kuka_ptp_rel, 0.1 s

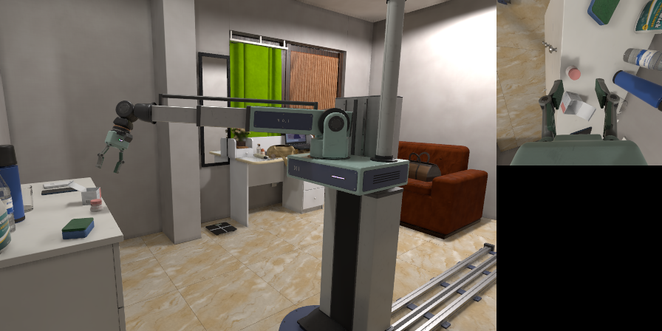R joints 36 93 165 157 20 -79 40, 776 -424 1017, 40 13 -91, 89 19 41, 56. Torso joints 691. Base. Camera 923 765 1212, -54 -82 -17, -84 55 0

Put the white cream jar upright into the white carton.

PTP_REL {A1 0.25, A2 -0.47, A3 0.7, A4 0.8, A5 1.31, A6 1.01, A7 10.43}
